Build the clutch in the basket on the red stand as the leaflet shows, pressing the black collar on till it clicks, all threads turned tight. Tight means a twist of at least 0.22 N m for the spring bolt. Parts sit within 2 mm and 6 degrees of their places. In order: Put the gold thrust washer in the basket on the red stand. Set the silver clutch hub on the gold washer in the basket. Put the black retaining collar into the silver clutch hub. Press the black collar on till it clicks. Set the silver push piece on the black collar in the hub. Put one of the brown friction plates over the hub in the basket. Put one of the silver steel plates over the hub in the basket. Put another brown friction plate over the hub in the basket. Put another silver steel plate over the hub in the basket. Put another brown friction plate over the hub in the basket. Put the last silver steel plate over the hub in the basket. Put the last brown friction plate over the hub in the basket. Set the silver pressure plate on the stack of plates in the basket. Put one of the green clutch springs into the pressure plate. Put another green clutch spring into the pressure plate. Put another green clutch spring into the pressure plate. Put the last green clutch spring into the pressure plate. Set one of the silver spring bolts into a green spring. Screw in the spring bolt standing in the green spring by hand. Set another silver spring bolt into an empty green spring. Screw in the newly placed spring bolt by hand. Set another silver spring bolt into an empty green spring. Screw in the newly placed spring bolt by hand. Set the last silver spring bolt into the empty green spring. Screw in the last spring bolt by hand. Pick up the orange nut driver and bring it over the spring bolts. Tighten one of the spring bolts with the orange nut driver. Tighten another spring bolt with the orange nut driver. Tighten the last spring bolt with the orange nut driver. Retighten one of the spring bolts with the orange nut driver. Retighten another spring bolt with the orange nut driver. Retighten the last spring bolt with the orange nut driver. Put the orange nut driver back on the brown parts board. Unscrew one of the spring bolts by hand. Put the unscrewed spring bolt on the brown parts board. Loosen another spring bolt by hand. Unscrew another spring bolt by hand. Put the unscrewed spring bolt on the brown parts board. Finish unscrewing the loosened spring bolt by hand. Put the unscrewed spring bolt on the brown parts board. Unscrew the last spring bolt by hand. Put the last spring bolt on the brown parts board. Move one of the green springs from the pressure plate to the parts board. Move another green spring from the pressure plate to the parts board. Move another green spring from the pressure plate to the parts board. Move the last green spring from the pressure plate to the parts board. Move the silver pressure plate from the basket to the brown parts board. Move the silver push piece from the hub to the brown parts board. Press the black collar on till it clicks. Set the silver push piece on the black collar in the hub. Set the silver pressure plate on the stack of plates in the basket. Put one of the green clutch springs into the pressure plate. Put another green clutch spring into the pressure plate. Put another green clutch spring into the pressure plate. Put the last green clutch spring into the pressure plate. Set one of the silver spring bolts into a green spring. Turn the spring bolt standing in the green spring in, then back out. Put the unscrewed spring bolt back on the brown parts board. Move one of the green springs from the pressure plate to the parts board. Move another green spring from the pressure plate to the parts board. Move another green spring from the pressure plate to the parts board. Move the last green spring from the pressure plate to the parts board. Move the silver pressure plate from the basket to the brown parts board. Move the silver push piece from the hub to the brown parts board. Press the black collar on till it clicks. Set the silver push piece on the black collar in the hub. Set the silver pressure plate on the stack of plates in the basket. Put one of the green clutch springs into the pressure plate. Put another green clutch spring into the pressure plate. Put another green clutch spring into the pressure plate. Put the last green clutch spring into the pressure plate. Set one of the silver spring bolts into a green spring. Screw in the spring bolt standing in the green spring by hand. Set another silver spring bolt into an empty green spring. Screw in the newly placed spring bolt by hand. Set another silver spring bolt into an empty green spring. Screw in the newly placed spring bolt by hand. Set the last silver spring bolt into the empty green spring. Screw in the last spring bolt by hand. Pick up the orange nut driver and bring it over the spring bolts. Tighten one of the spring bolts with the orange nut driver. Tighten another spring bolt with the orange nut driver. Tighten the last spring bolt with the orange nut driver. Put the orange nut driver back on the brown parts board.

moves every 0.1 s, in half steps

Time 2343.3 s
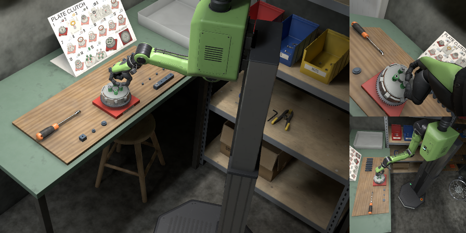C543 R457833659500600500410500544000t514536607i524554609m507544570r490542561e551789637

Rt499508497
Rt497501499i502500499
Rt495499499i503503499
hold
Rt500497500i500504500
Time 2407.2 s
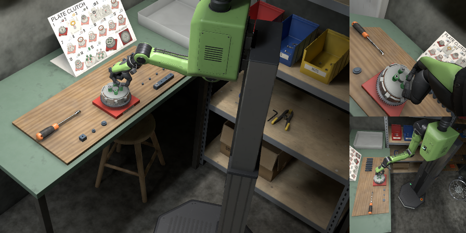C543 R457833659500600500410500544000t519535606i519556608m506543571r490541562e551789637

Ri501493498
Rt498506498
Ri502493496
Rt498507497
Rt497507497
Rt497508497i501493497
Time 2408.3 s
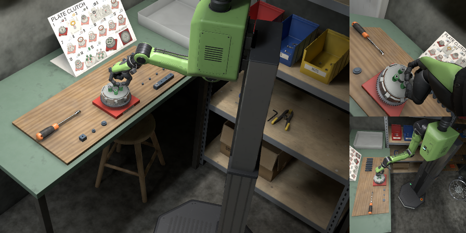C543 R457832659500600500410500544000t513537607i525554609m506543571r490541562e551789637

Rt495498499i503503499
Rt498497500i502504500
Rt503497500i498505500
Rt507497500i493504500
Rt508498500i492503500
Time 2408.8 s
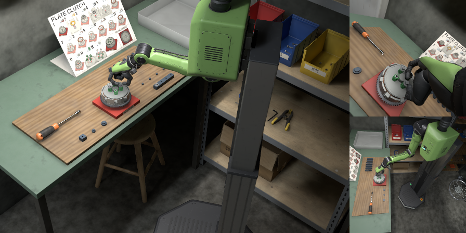C543 R457833659500600500410500544002t512534606i524559608m506543571r490541562e551789637

Rt499500500i501500500
Rt500499500i500501500m500500502r500499502
Rt502498500i497502500m500500504r500499504
Rt504500500i495501500
hold
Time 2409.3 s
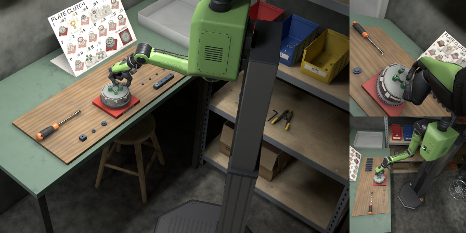C543 R457833659500600500410500544005t517532606i519562608m506543574r490540566e551789637

hold
hold
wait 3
R500498500500502502500
hold
R500500500500500500500
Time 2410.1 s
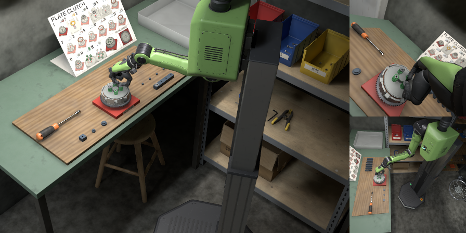C543 R457832659499600500411500545004t518533606i518561608m506543574r490540566e552789637

hold
hold
Rt500504500i500496500
Rt500505500i500495500
Ri500495500
Rt500498500i501495500
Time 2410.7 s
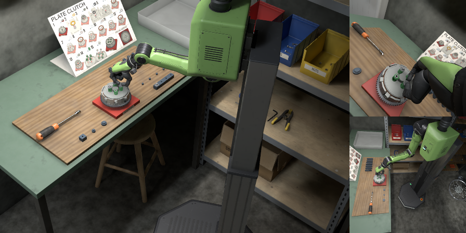C543 R457832659500600500410500545000t517536607i518557608m506543574r490540566e551789637

Ri500499499
Rt501501498i501497498m500500499r500500499
Rt501504497i501496497m500500497r500500497
Rt501505498
Rt500505498i500495498m500500497r500500497
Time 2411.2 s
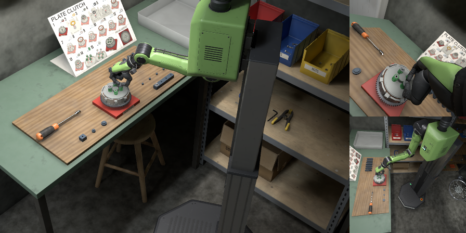C543 R456833659500600500410500545000t518535606i519556608m506543572r490540564e551789637

Rm500500497r500500497
Rm500500497
Rm500500497r500500497
hold
Ri501495497m500500497r500501497
hold
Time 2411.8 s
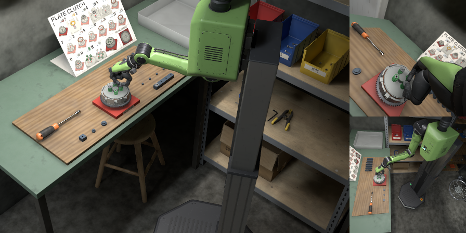C543 R456832659500600500410500544000t517535606i519556608m507543567r490540559e551789637

Rm500500497r500501498
hold
Rm500501498r500501498
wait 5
Rt501503499i501499499m500500501r500500501
Rt500498500i500504500m500500502r500499502
Ri500505500m500500503r500499503
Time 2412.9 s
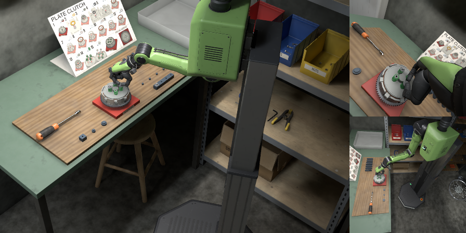C543 R457833659500600500410500545001t518535606i519557608m507544564r490542557e551789637

Rt500497500m500500503
Rt501498500i499502500r500500502
Rm500500502
Rt501500500i500499500r500500502
Rt500503499i500496499m500500502
Rt500506499i501492499
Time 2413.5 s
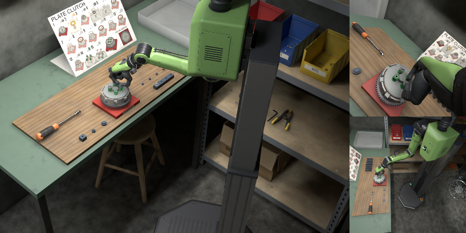C543 R457833659500600500410500545004t519533606i518559608m507544568r490541560e551789637

Rt500508498i501491498
Rt499506499i501493498
Rm500500501r500500501
Rt498506498i502493497
Rt498506497
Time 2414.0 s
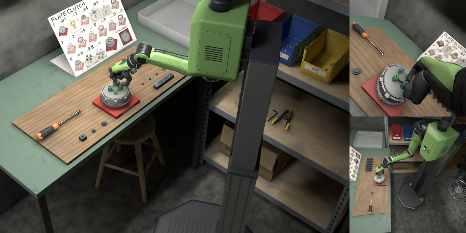C543 R457832659500600500410500545000t517535607i519556609m507544570r490541562e551789637

Rt498507497i503493497
Rt498508496
Rt498508496
Rt498508497i500493496
Rt499508497i500493496
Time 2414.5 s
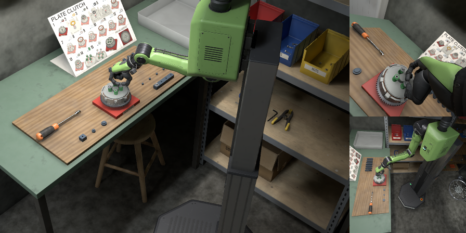C543 R456832658500600500410500545000t513536607i524554609m507544570r490541562e551789637

Rt496501499i502499499
Rt494498499i503502499
Ri502503500
Rt500497500i501504500
Rt505497500i496504500
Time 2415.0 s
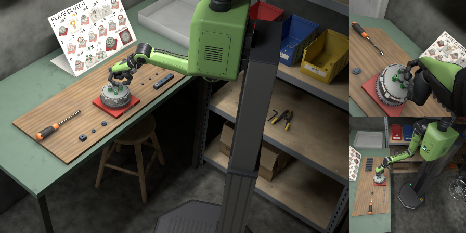C543 R457833659500600500410500545001t509534606i527557608m507544570r490541562e551789637

Rt509497500i492504500
Rt509498500i492503500
Rt506501500i496499500
Rt502504499i499494499
Rt501507498i501491498
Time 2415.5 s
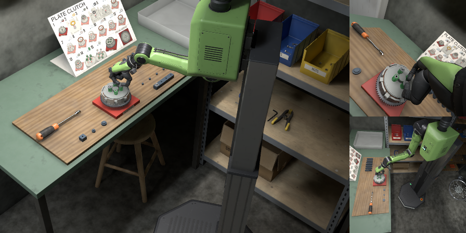C543 R456833659500600500410500545001t519534606i519557608m507544570r490541562e551789637

Rt499507498i501492498
hold
Rt498506498i501494497
Rt498507497
Rt497507497i502493497
Ri503493497
Rt498508497
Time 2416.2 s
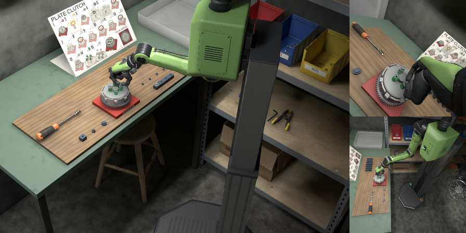C543 R456832659500600500410500545000t515535607i521556609m507544570r490541562e551789637

Ri501492496
Rt499508497
Rt497502499i502498499
Rt495500499i503501499
Rt495498499i504503499
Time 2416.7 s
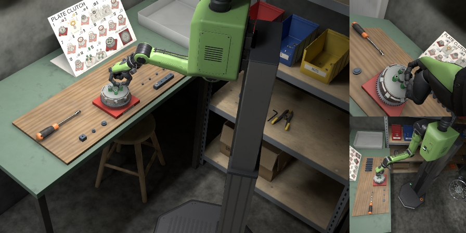C543 R456833659500600500410500545000t511537607i525554608m507544570r490541562e551789637

Rt498497500i502504500
Rt503497500i498504500
Rt508497500i493504500
Rt509498500i491503500
Rt507499500i494500500
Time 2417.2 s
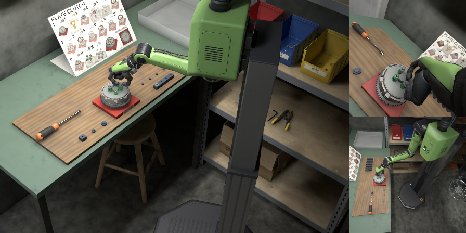C543 R457833659500600500410500545004t515533606i521560608m507544570r490541562e551789637

Rt503502499i497496499
Rt501506498i500492498
Rt500508498i501491498
Rt499506498
hold
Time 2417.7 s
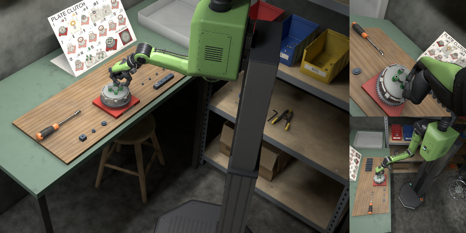C543 R456832659500600500410500545000t518535607i518556608m507544570r490541562e551789637

Rt498506497i502494497
Rt497507497i502493497
Ri502493497
Rt498508497i502493496
Rt498508497
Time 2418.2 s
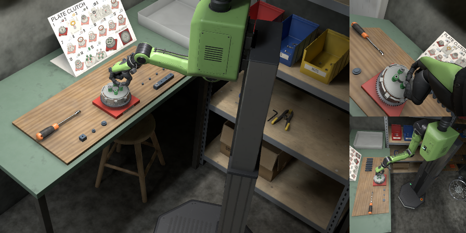C543 R457832659500600500410500545000t515536607i522555609m507544570r490541562e551789637

Ri501492496
Rt499508497
Rt497500500i503499500
Rt495498500i503502500
Ri503503499
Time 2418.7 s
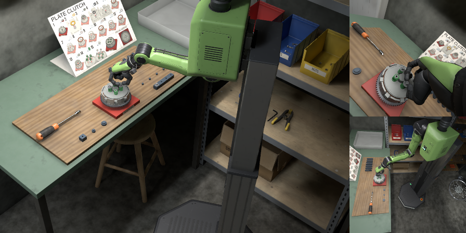C543 R457833659500600500410500545000t509536607i526555608m507544570r490541562e551789637

Rt501497500i500504500
Rt506497499i495505500
Rt510497499i492504500
Ri493502500
Rt505501499i496498499
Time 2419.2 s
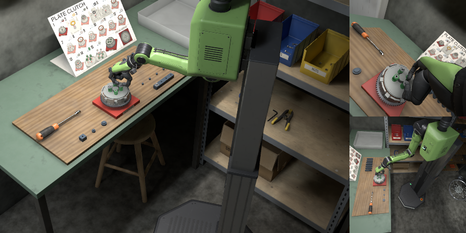C543 R457833659500600500410500545005t518532606i519560608m507544570r490541562e551789637

Rt502505499i500494498
Rt501508499i501491498
Rt499507499i501492498
R500500500
Rt498506497
Rt498506497i502493497
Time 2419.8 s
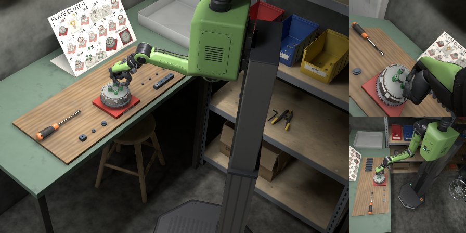C543 R456832659500600500410500545000t518535607i518556608m507544570r490541562e551789637

Rt498507497i503493497
Rt498507497i503493497
Rt498508497
Rt498508497i500492496
hold
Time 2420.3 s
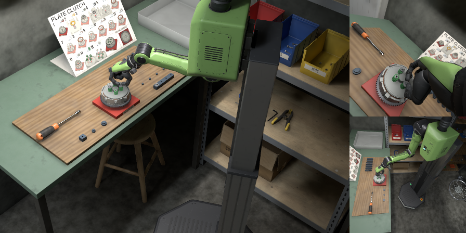C543 R457832659500600500410500545000t514536607i523555609m507544570r490541562e551789637

Rt496501499i502498499
Rt495499499i503501499
Rt495498499i503503499
Rt499497500i502504500
Rt504497500i497505500
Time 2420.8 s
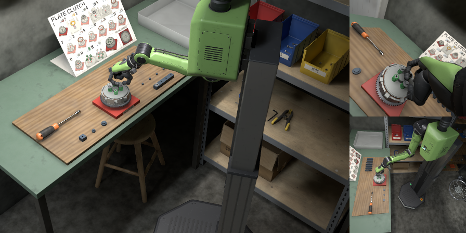C543 R457833659500600500410500545000t508535606i527556608m507544570r490541562e551789637

Rt508497500i493504500
Rt509498500i491503500
Rt506500500i494500500
Rt503503499i498495499
Rt501507498i501491498
